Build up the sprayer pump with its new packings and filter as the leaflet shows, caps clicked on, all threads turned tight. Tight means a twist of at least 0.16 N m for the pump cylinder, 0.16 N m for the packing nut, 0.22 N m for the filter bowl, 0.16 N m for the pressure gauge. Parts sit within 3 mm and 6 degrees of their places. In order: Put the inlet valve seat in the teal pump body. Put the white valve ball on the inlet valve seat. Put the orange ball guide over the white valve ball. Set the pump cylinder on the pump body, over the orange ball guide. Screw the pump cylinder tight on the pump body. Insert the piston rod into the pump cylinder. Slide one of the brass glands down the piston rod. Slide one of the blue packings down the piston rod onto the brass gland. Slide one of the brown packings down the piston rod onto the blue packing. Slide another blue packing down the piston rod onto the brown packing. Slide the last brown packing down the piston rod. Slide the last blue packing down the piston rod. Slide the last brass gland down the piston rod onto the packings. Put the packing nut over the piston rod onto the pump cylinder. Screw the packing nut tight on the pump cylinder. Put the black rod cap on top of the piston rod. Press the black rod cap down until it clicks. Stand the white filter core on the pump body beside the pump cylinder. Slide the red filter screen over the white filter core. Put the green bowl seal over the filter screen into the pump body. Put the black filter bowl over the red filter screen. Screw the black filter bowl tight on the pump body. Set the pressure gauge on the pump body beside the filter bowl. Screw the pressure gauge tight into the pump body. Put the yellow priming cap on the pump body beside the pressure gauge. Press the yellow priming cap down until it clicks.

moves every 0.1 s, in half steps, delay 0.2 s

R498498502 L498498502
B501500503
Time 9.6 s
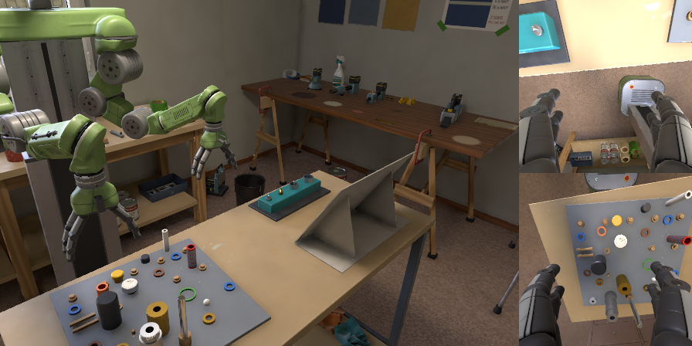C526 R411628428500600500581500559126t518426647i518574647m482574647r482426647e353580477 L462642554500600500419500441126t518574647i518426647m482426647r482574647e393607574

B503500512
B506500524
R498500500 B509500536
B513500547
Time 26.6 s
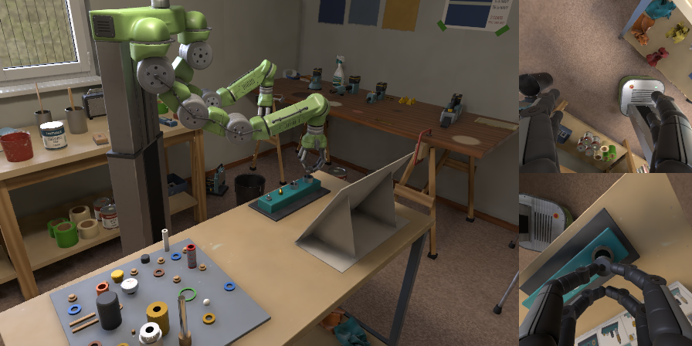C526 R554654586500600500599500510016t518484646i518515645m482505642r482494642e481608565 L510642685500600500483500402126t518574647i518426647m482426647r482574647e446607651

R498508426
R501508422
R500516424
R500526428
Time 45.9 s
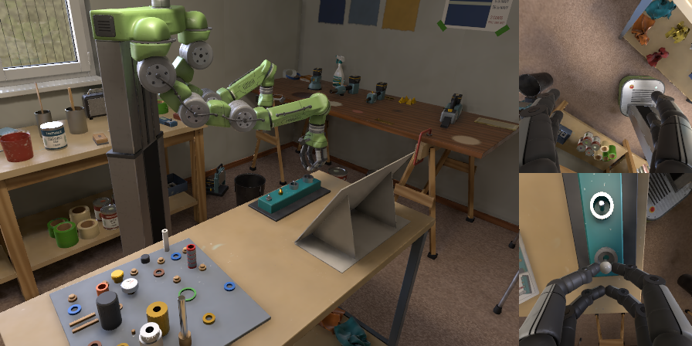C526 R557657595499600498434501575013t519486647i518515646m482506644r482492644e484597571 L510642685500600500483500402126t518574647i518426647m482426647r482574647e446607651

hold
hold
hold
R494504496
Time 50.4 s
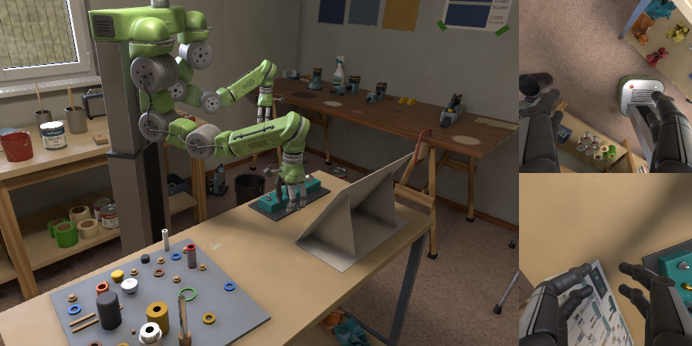C526 R524648503501600501462500593038t519473647i518527647m482527646r482473647e457608533 L510642684500600500483500402126t518574647i518426647m482426647r482574647e446607651

R406504404498512502500
R401506409498512502500
R397508413500512502500
R395508419500514500500
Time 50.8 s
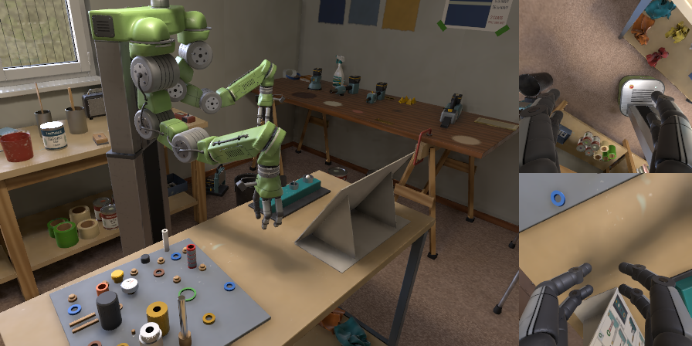C526 R505649482501600500470500596038t519473647i518527647m482527646r482473647e447608528 L510642684500600500483500402126t518574647i518426647m482426647r482574647e446607651

R392510423498514500500
R388510428498514502500
R385510432500512502500
R383510438500512502500
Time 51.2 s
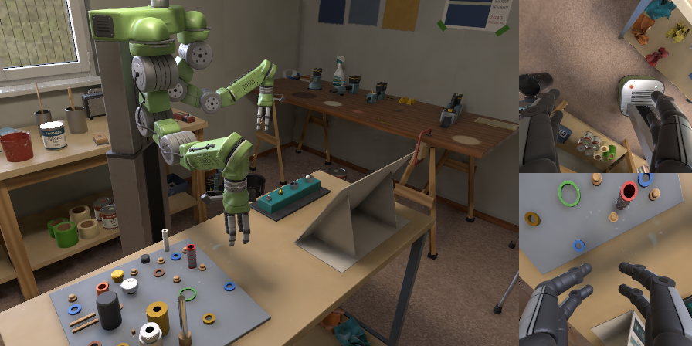C526 R486651467502600500479500598038t519473647i518527647m482527646r482473647e438610524 L510642684500600500483500402126t518574647i518426647m482426647r482574647e446607651

R380512444500514502500
R376514449498514502500
R374514453498514502500
R373514461500514502500
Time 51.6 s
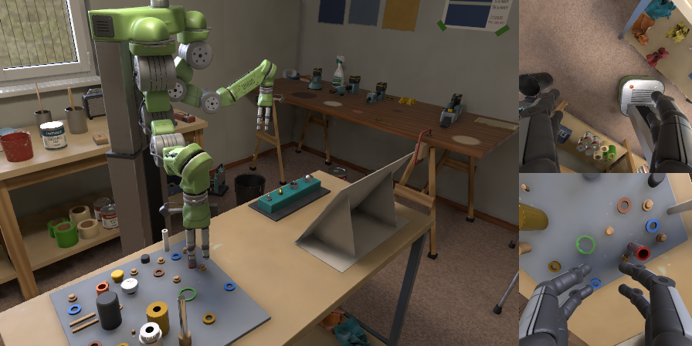C526 R462653453501600501488499599038t519473647i518527647m482527646r482473647e431610521 L510642684500600500483500402126t518574647i518426647m482426647r482574647e446607651

R372516467500514502500
R372518473498516502500
R371520477498516502500
R379520486500516502500
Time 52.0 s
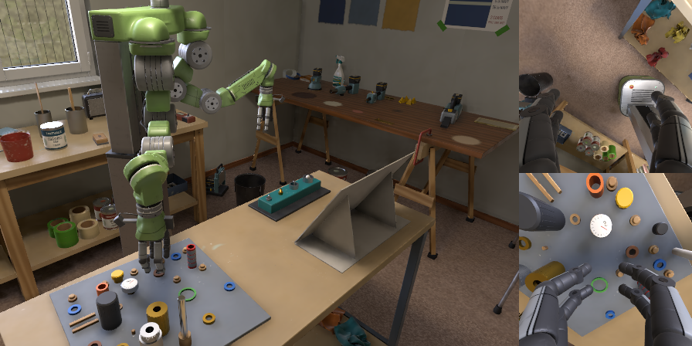C526 R432657444501600501500499600038t519473647i518527647m482527646r482473647e423611518 L510642684500600500483500402126t518574647i518426647m482426647r482574647e446607651

R390522493500514502500
R418522497
R448520500498504500500
R476512500
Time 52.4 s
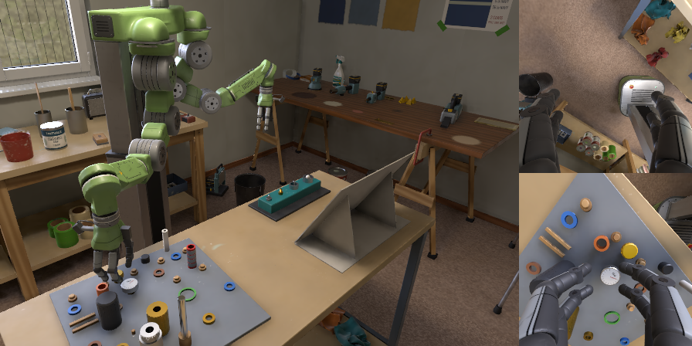C526 R410661440501600500510500600038t519473647i518527647m482527646r482473647e416613516 L510642684500600500483500402126t518574647i518426647m482426647r482574647e446607651

R492504501500500502500
hold
hold
hold
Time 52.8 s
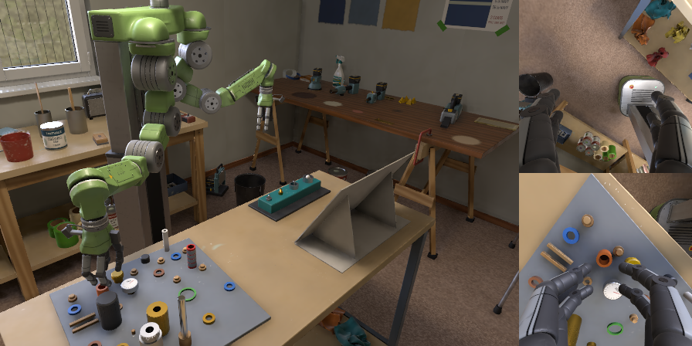C526 R403664440501600500511500599038t519473647i518527647m482527646r482473647e413614515 L510642684500600500483500402126t518574647i518426647m482426647r482574647e446607651

hold
R500498502
R502498504
hold
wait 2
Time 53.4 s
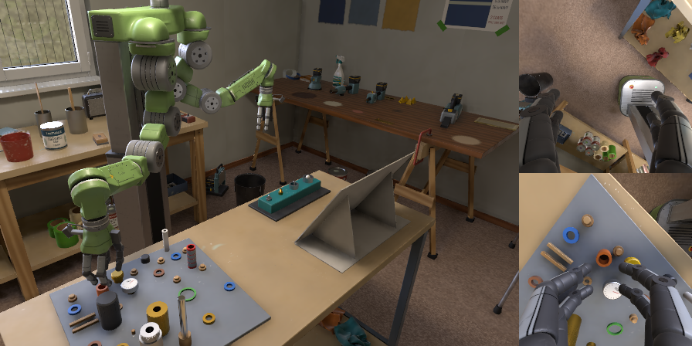C526 R403664440500600500511500599038t519473647i518527647m482527646r482473647e414614516 L510642684500600500483500402126t518574647i518426647m482426647r482574647e446607651

R498514498
R496530496
R496540498
R498540498
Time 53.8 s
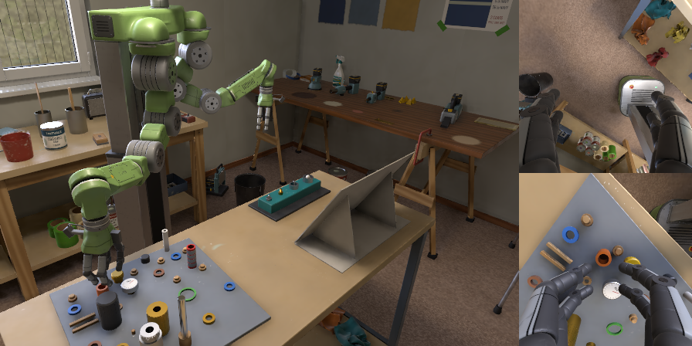C526 R403665440500600500511500599038t519473647i518527647m482527646r482473647e414614516 L510642684500600500483500402126t518574647i518426647m482426647r482574647e446607651

R498534500
R500526502
hold
R500502502
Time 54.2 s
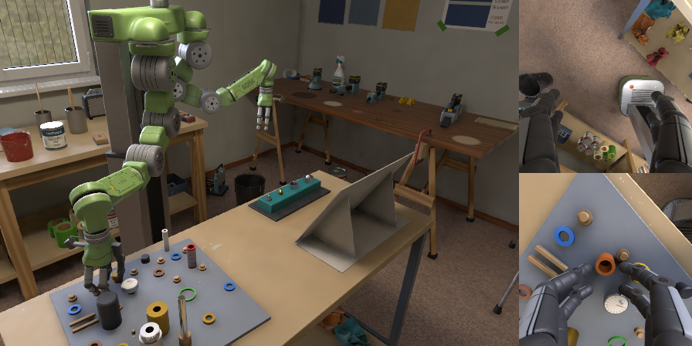C526 R403673439500600500511500599038t519473647i518527647m482527646r482473647e414617515 L510642684500600500483500402126t518574647i518426647m482426647r482574647e446607651

Ri500501500
R498500502
Ri500502500
hold
Rt500506500i500495501m500495500r500506500
R498500502i500491501m500490500r500510500
Rt500506500i500494500m500490500r500505500
